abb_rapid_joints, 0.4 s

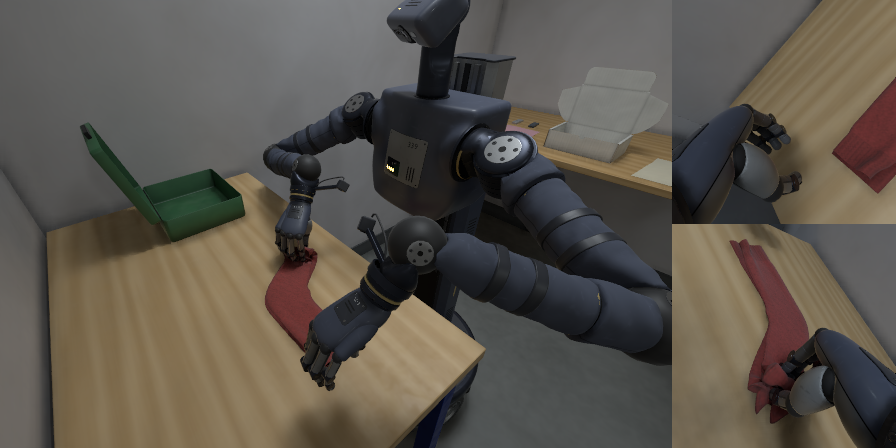R joints 50 45 -66 139 -141 77 -136, 391 -62 18, 5 4 -100, 77 64 6, 8, tips 15 30 125, 21 52 126, 4 53 126, -13 52 122, -28 54 109. L joints 52 66 -43 122 62 -77 37, 505 277 98, 0 -1 -100, -98 19 -1, 38, tips 15 -20 124, 21 -73 125, 4 -73 125, -12 -73 122, -27 -75 110. Torso joints 581. Base. Camera 662 525 540, -45 -70 -56, -83 56 -2
T_ROB_R: MoveAbsJ [49.8,44.6,-65.8,138.6,-141.5,76.9,-135.7], vmax, fine, tool0;
T_ROB_R: g_MoveTo 7.9;
T_ROB_R: Set_thumb [15.0,30.0,125.1];
T_ROB_R: Set_index [21.0,52.4,126.2];
T_ROB_R: Set_middle [4.4,53.4,126.0];
T_ROB_R: Set_ring [-12.8,52.4,122.0];
T_ROB_R: Set_little [-28.0,54.2,109.4];
T_ROB_L: MoveAbsJ [51.8,66.2,-42.5,121.8,61.7,-76.9,36.5], vmax, fine, tool0;
T_ROB_L: g_MoveTo 37.7;
T_ROB_L: Set_thumb [15.4,-20.2,124.0];
T_ROB_L: Set_index [21.0,-72.8,125.3];
T_ROB_L: Set_middle [4.0,-72.9,124.7];
T_ROB_L: Set_ring [-12.4,-73.4,121.5];
T_ROB_L: Set_little [-27.1,-75.2,109.6];
Set_torso [580.5];
Set_base [0.0,0.0,0.0];

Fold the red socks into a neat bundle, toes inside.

T_ROB_R: MoveAbsJ [50.1,43.8,-66.1,137.6,-141.4,77.0,-135.9], vmax, fine, tool0;
T_ROB_R: g_MoveTo 0.6;
T_ROB_R: Set_thumb [16.6,48.5,119.3];
T_ROB_R: Set_index [19.7,41.3,122.1];
T_ROB_R: Set_middle [4.3,46.9,123.8];
T_ROB_R: Set_ring [-12.8,47.3,122.0];
T_ROB_R: Set_little [-27.9,49.8,109.4];
T_ROB_L: MoveAbsJ [51.8,66.1,-42.5,121.7,61.7,-77.0,36.5], vmax, fine, tool0;
T_ROB_L: g_MoveTo 38.4;
T_ROB_L: Set_thumb [15.5,-20.0,124.0];
T_ROB_L: Set_middle [3.9,-73.7,125.2];
T_ROB_L: Set_little [-27.0,-75.4,109.6];
